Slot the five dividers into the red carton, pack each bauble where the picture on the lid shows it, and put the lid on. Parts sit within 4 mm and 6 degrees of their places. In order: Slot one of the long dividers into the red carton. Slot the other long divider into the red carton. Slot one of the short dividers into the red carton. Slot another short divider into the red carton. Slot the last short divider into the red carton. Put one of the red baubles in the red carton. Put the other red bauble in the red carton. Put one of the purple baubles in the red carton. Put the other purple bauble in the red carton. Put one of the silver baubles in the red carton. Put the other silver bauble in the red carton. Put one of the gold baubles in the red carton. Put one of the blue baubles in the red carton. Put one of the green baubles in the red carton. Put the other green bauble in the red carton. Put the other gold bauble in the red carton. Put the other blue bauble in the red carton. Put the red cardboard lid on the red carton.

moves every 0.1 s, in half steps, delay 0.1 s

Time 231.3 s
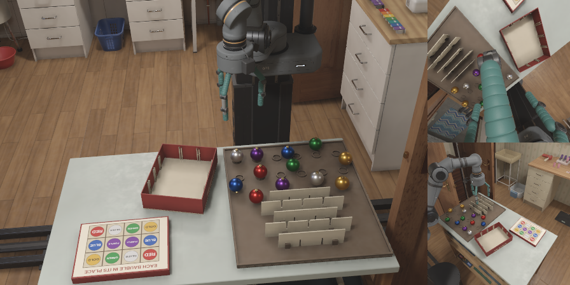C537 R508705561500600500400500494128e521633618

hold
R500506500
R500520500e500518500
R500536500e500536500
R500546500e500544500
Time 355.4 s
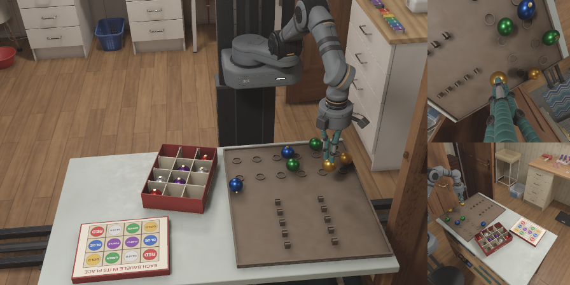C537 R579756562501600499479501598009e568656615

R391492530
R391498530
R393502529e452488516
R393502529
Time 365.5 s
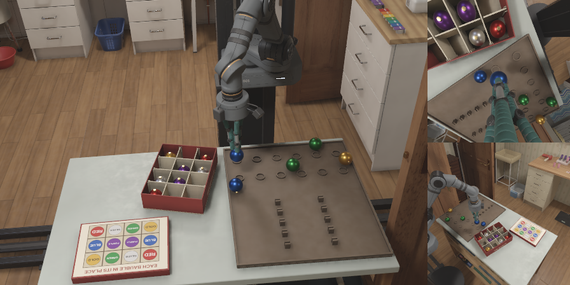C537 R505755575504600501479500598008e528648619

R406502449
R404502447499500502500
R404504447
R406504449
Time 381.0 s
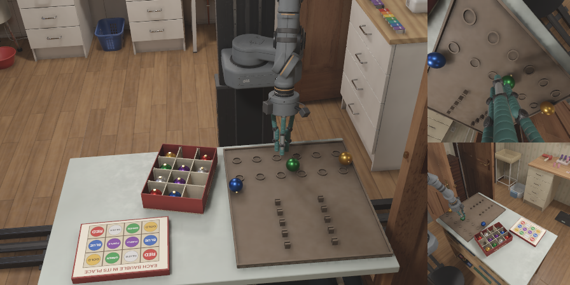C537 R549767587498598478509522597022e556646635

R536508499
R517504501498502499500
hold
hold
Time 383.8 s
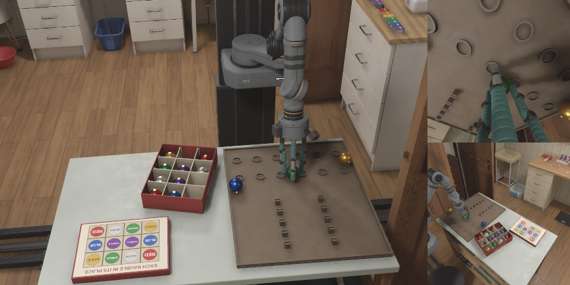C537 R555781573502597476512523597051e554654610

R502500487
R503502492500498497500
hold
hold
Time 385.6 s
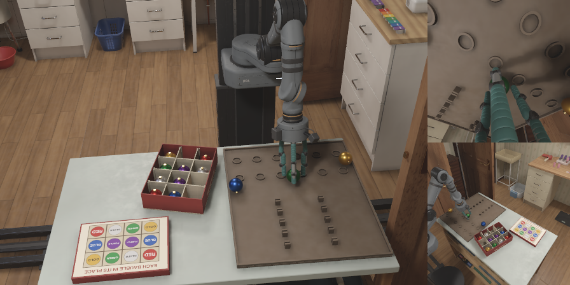C537 R555782570504597476512523597058e551654606

hold
hold
R501498498501500498500e486498495
R502490501509500494500
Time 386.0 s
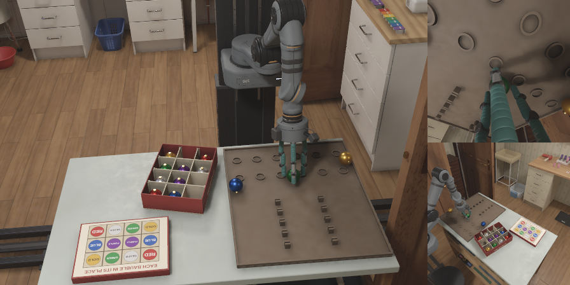C537 R556781570504597476512523597058e550653605

R494482501522500491500
R492476497527498488500
R498472496528498486500
R496474495529498485500
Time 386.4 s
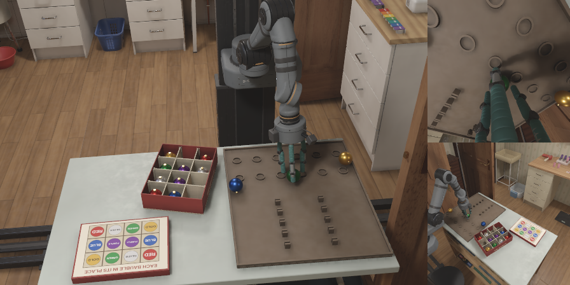C537 R555778570510599491512508599058e542653604

R494476491528498486500
R493486492519498492500
hold
hold
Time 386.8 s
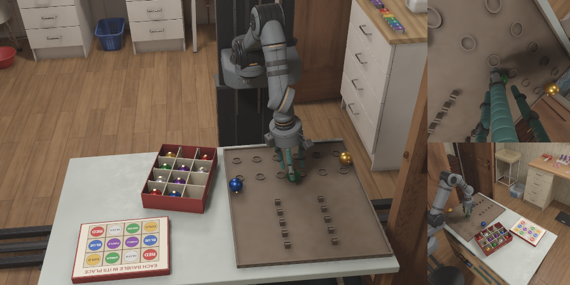C537 R554774569517598508511490599058e534656600

hold
R500500500498500499460
R500500500500500500460
R500500500500500500460
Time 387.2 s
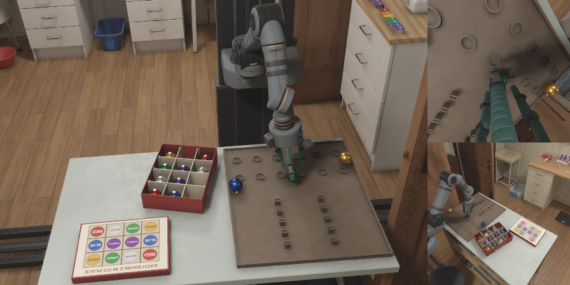C537 R554774569517598507511491599056e534655600

R500500500500500500460
R500500500500500500461
hold
hold
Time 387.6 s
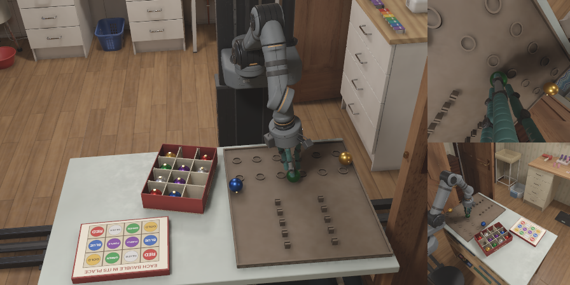C537 R554774569517598507511491599025e534655600

hold
hold
hold
R500496500
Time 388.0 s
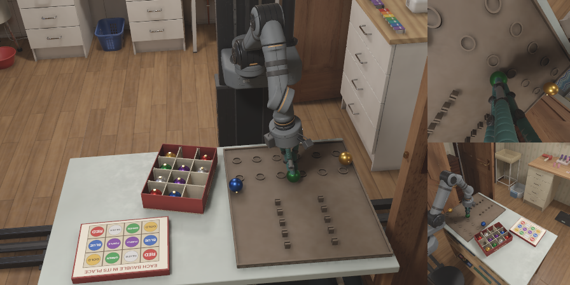C537 R554774569517598507511491599009e534655600

R500476500498500503500
R496450499496500509500
R478430499496500512500
R458424496495500514500
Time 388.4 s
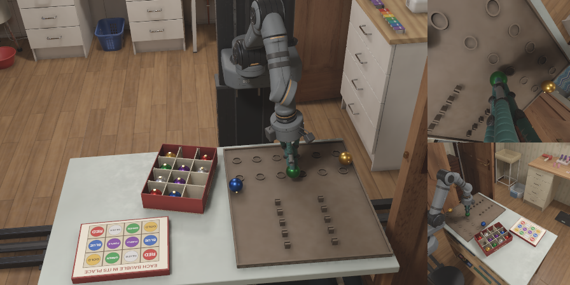C537 R552765569512599505511494599009e534650606

R426438491496500509500
R403460489498500506500
R388478488499500504500
R388486488499500504500
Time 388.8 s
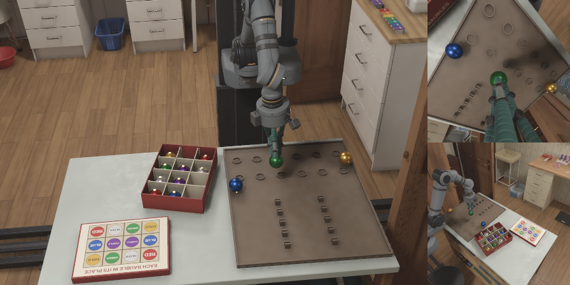C537 R536755567507600502511497599009e528646612

R389494491
R389500491499500504500e435508496
R387504490
R390506489499500504500
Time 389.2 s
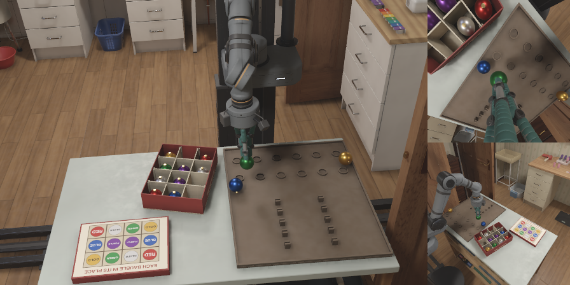C537 R512754565505600501511498599009e515646612

R393506489499500504500
R396504488496500505500
R402504491
R415504493498500503500
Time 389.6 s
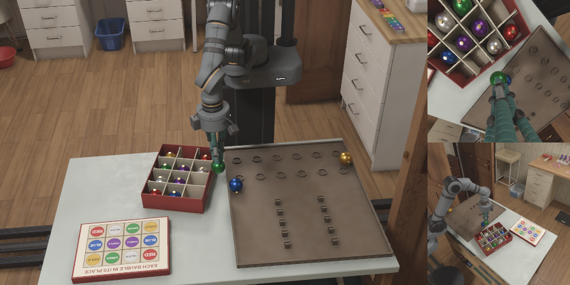C537 R487755563503600500512500599009e499650610

R432504494499500504500
R448502493
R470500497
hold
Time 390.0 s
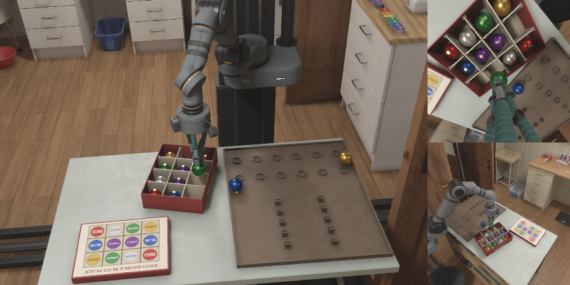C537 R475756562501600500512500599009e493652609

R500500500499500502500
hold
hold
R500520497
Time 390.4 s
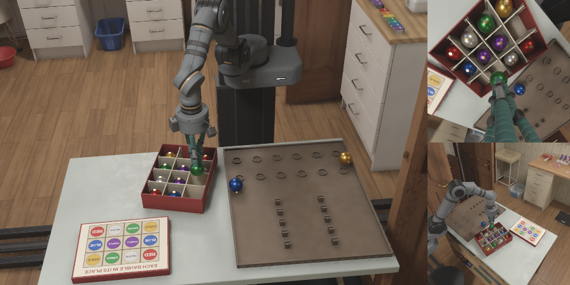C537 R475756562500600499512501599009e493652610

R500542497502500501500
R501558498
R501558498
R500552500
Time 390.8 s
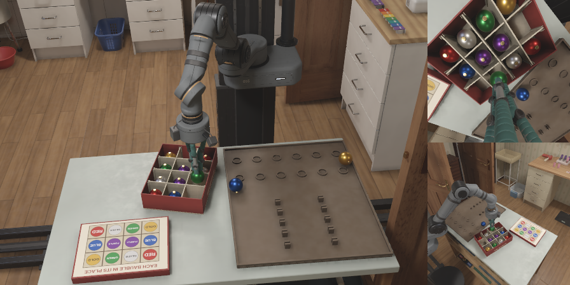C537 R475765562500600501512499599009e492655606

R500542500
R500532500
R500522500
R500510500
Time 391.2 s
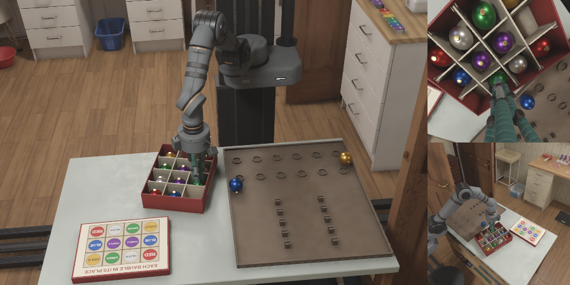C537 R475774561500600500512500599009e491660602

hold
hold
R500500500500500500513
hold
hold
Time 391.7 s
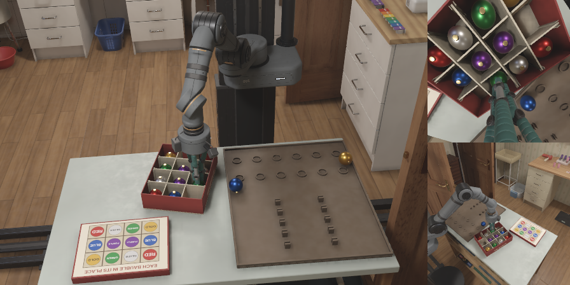C537 R475774561500600500512500599010e491660601

hold
hold
hold
R500484500
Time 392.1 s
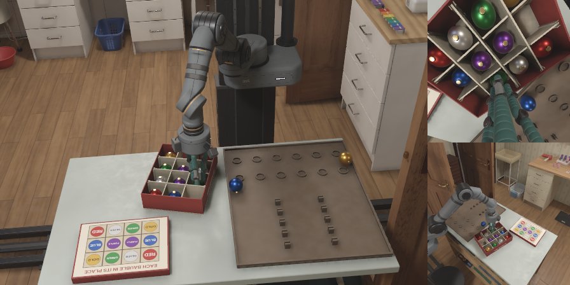C537 R475774561500600500512500599022e491660601

R502458501
R524446505501494498500
R559456512502482497500
R588472517504472498500
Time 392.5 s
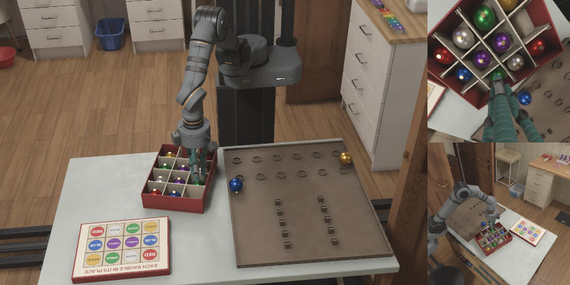C537 R478766562501600500508500600022e495654605

R605486520507468498500
R610494521507468498500
R609498522508468496500
R610498524508468496500
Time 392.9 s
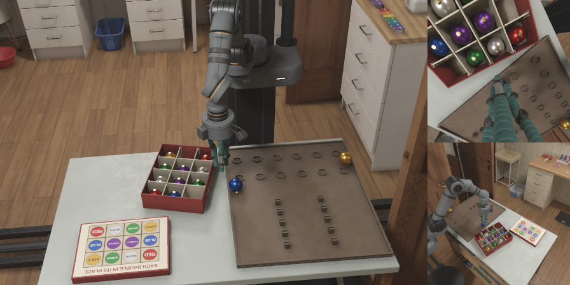C537 R498763566501600504488497599022e505651607

R611500522508468496500
R611502522505466496500
R609502522505466496500
R609502522506466495500
